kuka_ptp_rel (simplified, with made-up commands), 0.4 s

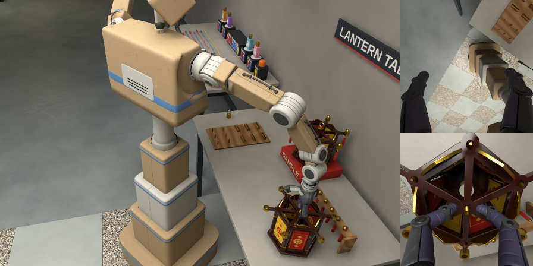R joints 35 88 -104 66 -21 21 49, 99 -697 186, 0 0 -100, 83 56 1, 29, tips 0 -22 145, 0 23 146. L joints 132 38 -112 111 -84 32 -111, 352 280 544, 0 0 -100, 0 -100 0, 126, tips 0 75 146, 0 -74 147. Torso joints 734. Base. Camera -808 -929 1231, 60 51 -62, 67 -74 2

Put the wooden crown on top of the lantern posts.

R: PTP_REL {A1 -0.08, A2 -0.07, A3 -0.04, A4 0.05, A5 0.14, A6 -0.09, A7 0.11}
R: GRIP(47.4)
R: SET_thumb({thumb_x 0.0, thumb_y -32.1, thumb_z 8.4})
R: SET_index({index_x 0.0, index_y 39.0, index_z 12.0})
